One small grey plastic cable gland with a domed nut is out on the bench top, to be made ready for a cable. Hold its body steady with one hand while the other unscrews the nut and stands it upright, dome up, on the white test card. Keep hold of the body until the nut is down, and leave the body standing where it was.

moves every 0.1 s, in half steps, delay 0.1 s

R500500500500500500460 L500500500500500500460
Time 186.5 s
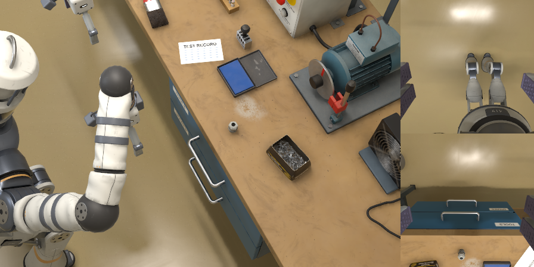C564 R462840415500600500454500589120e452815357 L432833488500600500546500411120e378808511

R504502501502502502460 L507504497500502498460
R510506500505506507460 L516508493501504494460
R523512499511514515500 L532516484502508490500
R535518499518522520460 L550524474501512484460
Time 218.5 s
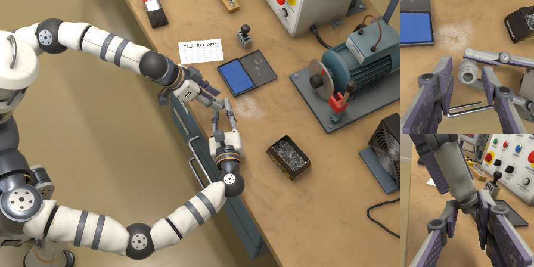C564 R521880451492511599595470511023e468877358 L514872454565576501523481405035e414832477

L500500500576588500500
L500500500576588500500
L500500498576588500500
L500500500576588500500
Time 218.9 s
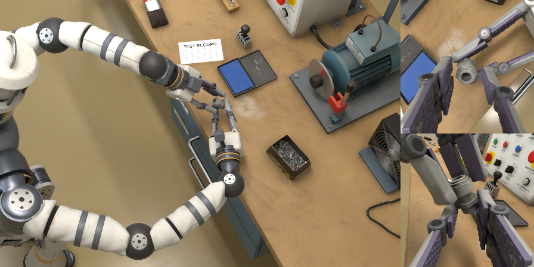C564 R521880451492511599595470511023e468876358 L514872453565576500469527409035e414833478

L500500500575588502500
L500500500575586502500e502510502
L500500500576588500500
L502500502574588499500
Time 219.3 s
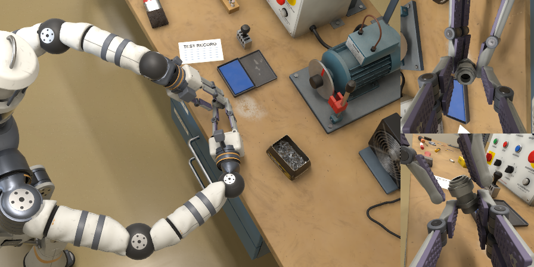C564 R521880451492511599595470511023e468876358 L514872453565576501427562470035e414834478

L500500500574588499500
L500500498576588500500
L500500500576588500500
L500500500571584501500
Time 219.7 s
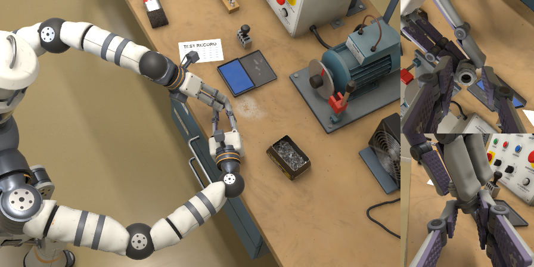C564 R521880451492511599595470511023e468876358 L514872453565576500438552559035e415834479

L500500500566576500500e504506503
L500500500547556500500
L500500500525528499500
hold
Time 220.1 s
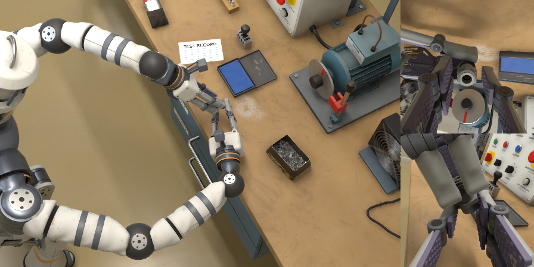C564 R521880451492511599595470511023e468877358 L514872454565576500476520595035e415835479

hold
hold
L502500500500500500478
hold
hold
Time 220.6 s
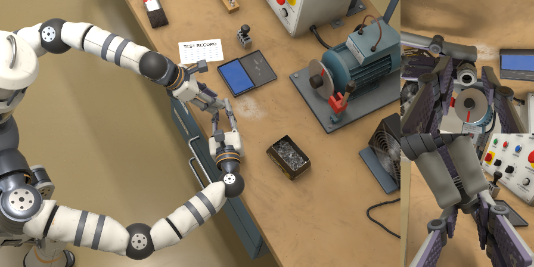C564 R521880451492511599595470511023e468876358 L514872454565576501477519595035e415835479

hold
hold
hold
hold
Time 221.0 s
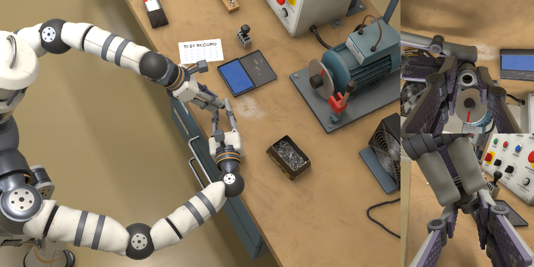C564 R521880451492511599595470511023e468876358 L514872453565576501477519595023e415835479

hold
L500500500487486501500
L500500500465460501500
L498500500443434500500
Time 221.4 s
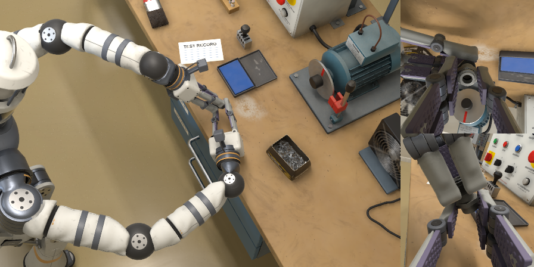C564 R521880451492511599595470511023e468876358 L514872453565576500470525592023e415835479

L498500502431420500500
L500500502427414499500e499500504
L500500500426412501500
L500500500424414500500
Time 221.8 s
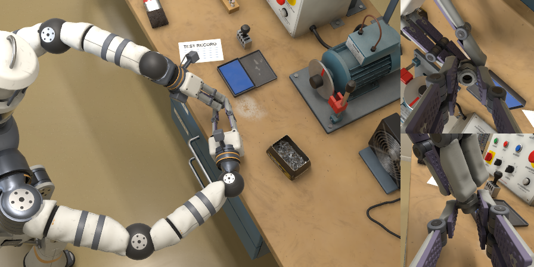C564 R521880452492512599595470511023e468876358 L514872453565576501430559540023e415835479

L500498500425414498500
L498500502427414499500
L500500500426412501500
L500500500426412501500e498502502
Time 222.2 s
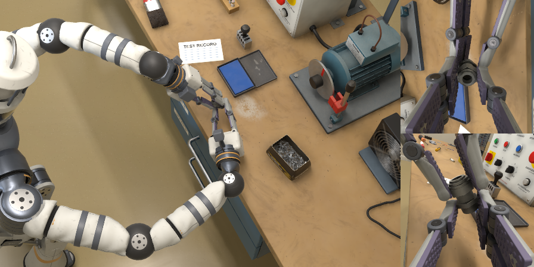C564 R520880452492511599595469511023e468877358 L514872453565576500428562470023e414834478

L500500500425412498500
L500502502425412498500
L498502502426414501500
L498500500426412501500
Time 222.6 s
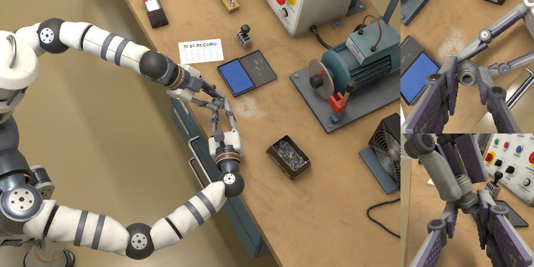C564 R521880452492511599595469511023e468877358 L514872454565576500475521405023e414834478

L498500500427412499500
L498500500427412499500
L500502500424412500500e500500500
L500502500426412501500
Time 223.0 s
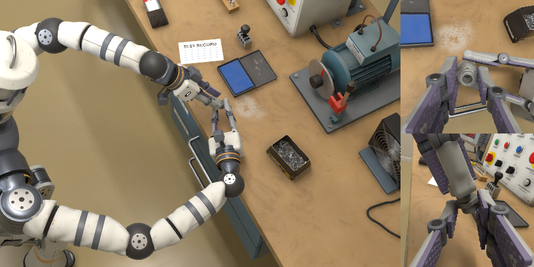C564 R520880451492511599595469511023e468877358 L514871454565576500536470412023e414832477

L498502500424412500500
L498500500427412499500
L498500500426414501500
L500500498426414501500
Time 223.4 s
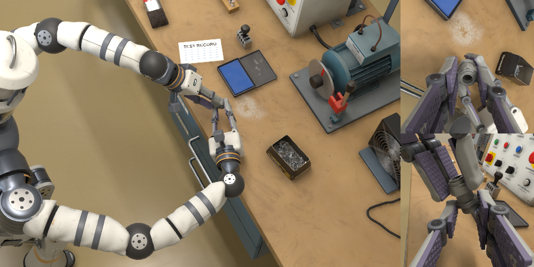C564 R521880451492511599595470511023e468877358 L514871454565576500574437476023e413831477

L500502498426412501500e496498497
L498500498431416500500
L498500500434422500500
L500502500453444500512
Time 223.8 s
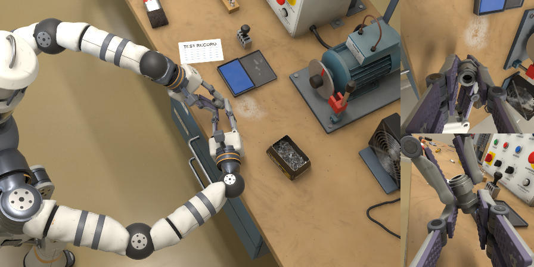C564 R521880451492511599595470511023e468876358 L514871453565576500568442545023e413830476

L500500500476472499500
hold
hold
L500500500
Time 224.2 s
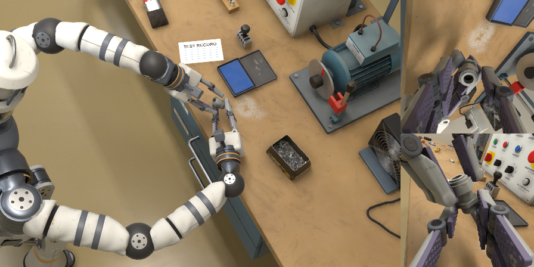C564 R521880451492511599595470511023e468876358 L514872453565576500553455572035e413829475

hold
L500500500514514501500
L500500500537542500500
L500500500555566499500
L500500500566578500500
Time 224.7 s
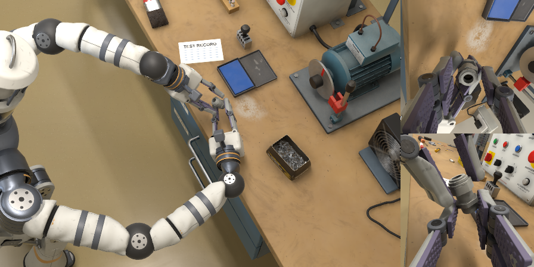C564 R521880451492511599595470511023e468876358 L514872453565576501561447558035e413830475

L500500500571584501500
L500500500576588500500e506512509
L500500502576588500500
L500500500576588500500
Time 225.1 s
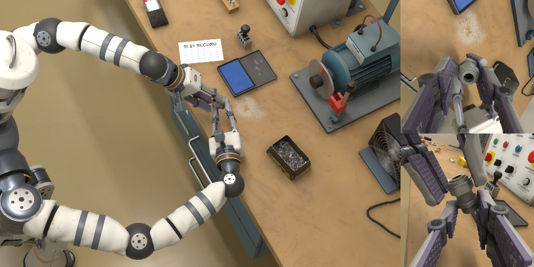C564 R521880451492511599595470511023e468876358 L514872453565576500576435495035e413831477

L500500500576588500500
L500500500575588502500
L500500500575588502500
L500500500574588499500
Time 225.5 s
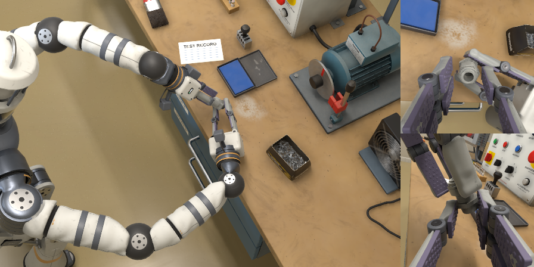C564 R521880451492511599595470511023e468876358 L514872454565576500542465416035e414832477

L500500500576588500500
L500500500574586499500e505508505
L500500498576588500500
L500502500576588500500
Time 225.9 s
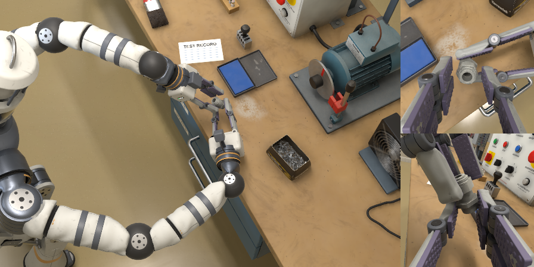C564 R521880451492511599595470511023e468876358 L514871453565576501482516403035e414833478

L500500500576588500500
L500500500573586501500
L500500500575588502500
L500500500576588500500
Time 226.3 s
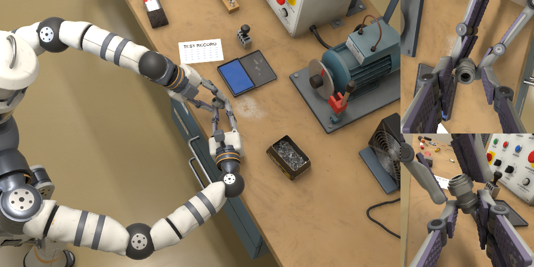C564 R521880451492511599595470511023e468876358 L514872454565576500433557453035e414833479

L500500500574588499500e505508505
L500500500574588499500
L502500500576588500500
L502498500576588500500
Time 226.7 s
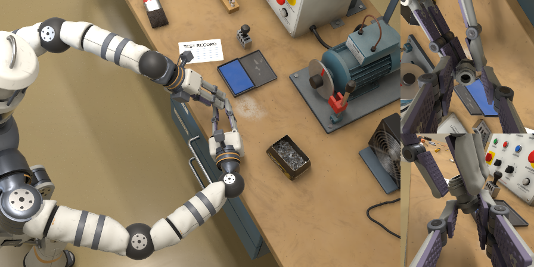C564 R521880451492511599595470511023e468877358 L514872453565576500426563523035e415835479

L500500500571582501500
L500500500566576500500
L500500500547556500500
L500500500525528499500
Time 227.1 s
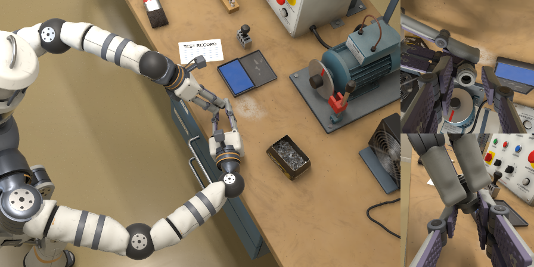C564 R521880451492511599595470511023e468877358 L514872453565576501467527590035e415835479

L500500500506508499500
hold
L500500500
L500500500500500500500
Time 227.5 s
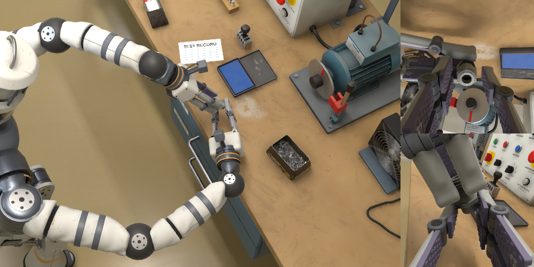C564 R521880451492511599595470511023e468877358 L514871454565576500479518596035e415835479

L502500500502504500500
L502500500502504502478
hold
hold
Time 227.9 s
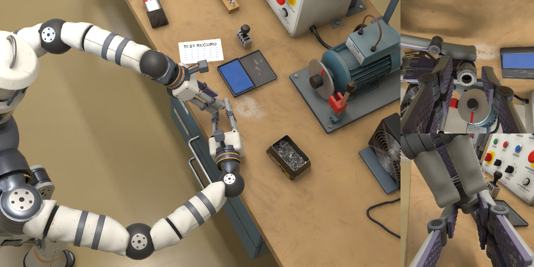C564 R521880451492511599595470511023e468877358 L514872454564577500481517597035e415835479

hold
hold
hold
L500500500488486499500
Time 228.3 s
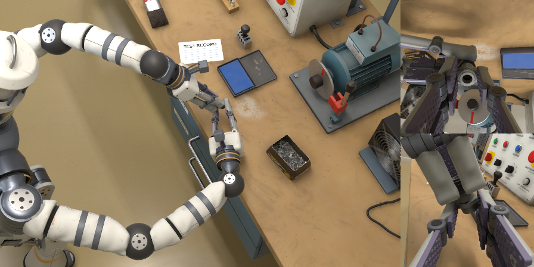C564 R521880451492511599595470511023e468877358 L514872453564577500481517597023e415835478

L500500500465460499500e503504507
L500500500445436501500
L500500500433422500500
R500500500500500502500 L500500500428414501500
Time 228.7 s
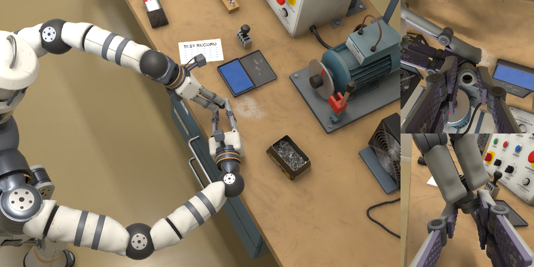C564 R521880451492511599595470511023e468876358 L514872453564577499452541577023e415836479

L500500500426414501500
L500500500426412501500
L500500500428414501500
L500500500426412501500e500500502
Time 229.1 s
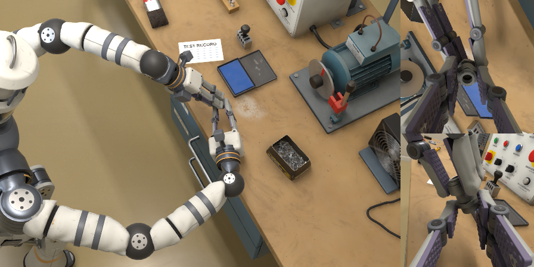C564 R521880452492512599595470511023e468876358 L514872454564577499424564506023e415835478

L500500500426412501500
L500500502426412501500
L500500500426414501500
L498500500428414501500
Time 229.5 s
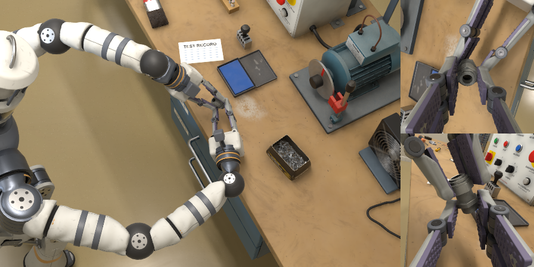C564 R521880452492511599595470511023e468876358 L514871454564577499444547432023e415834478

L498500500426412501500
L500500500426412501500e500500500
L500500500426412501500
L500502500426412501500
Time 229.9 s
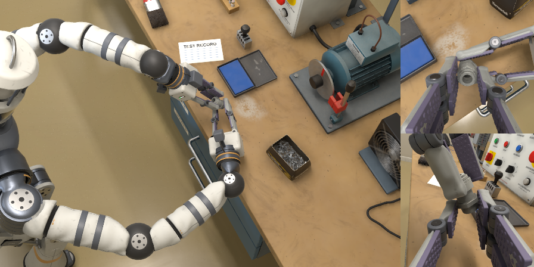C564 R521880451492511599595470511023e468876358 L514871454564577499492506401023e414833478

L498500500426414501500
L498500500426412501500
L500500500426412501500
L500500498430418502500e500500498
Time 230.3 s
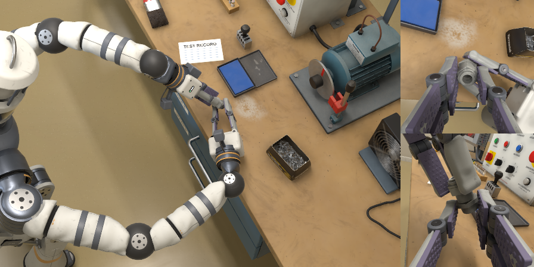C564 R521880451492511599595470511023e468876358 L514871454565576499556452432023e414832477

L500500500436424501500
L498502500453442500512
L498500498478472499500
hold
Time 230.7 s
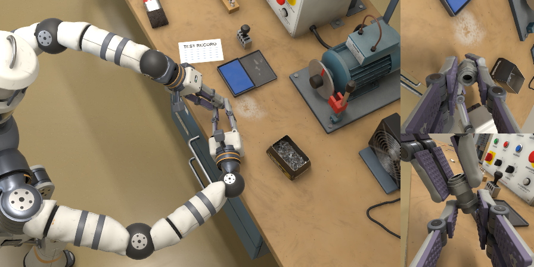C564 R521880451492511599595470511023e468876358 L514871454565576500575436484023e413831477

hold
L500500500
hold
hold
hold
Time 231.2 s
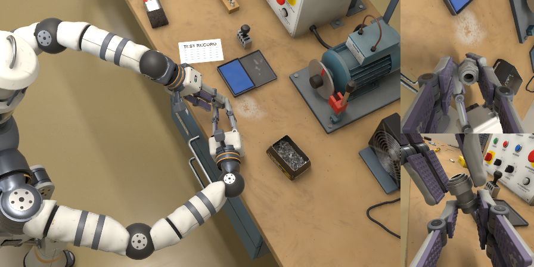C564 R521880451492511599595471511023e468876358 L514871453565576500576436489035e413831476

L500500500509506498500
L500500500520512494500
L498500500535518487500
L496498501548524484500
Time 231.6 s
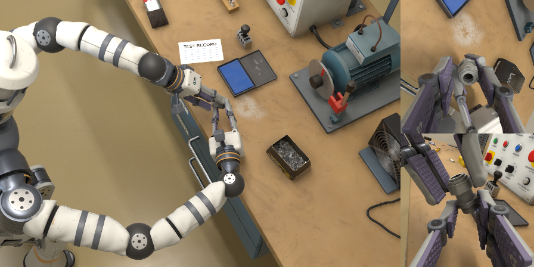C564 R521880451492511599595471511023e468876358 L514871454567574503573435478035e413830476

L496500501555528481500e487476501
L496498501557530481500e494488511
L498498500557530481500e496496518
L498496500557530479500e500502520
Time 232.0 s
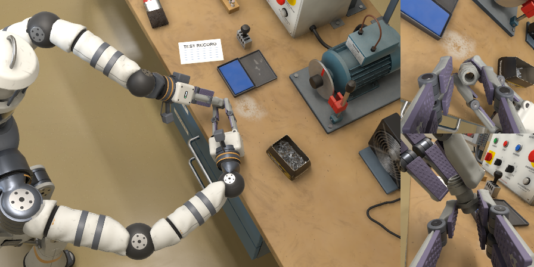C564 R521880452492511599595471511023e468876358 L513871454578561516556443440035e410825477

L496498497557530481500e503510525
L498498500553528483500e504514528
L498496500542520484500
L498500500529514490500
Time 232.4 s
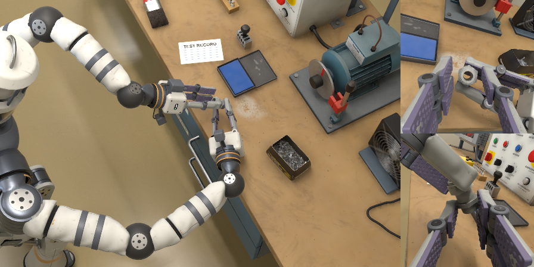C564 R521880451492511599595471511023e468876358 L513871453587545519537464414035e410826482

L500500498513508495500
hold
hold
hold
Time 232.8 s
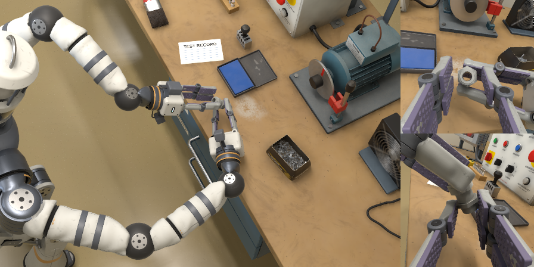C564 R521880451492511599595471511023e468876358 L513871453591538518529474408035e410826482

hold
L500498500500498502478
hold
hold
hold
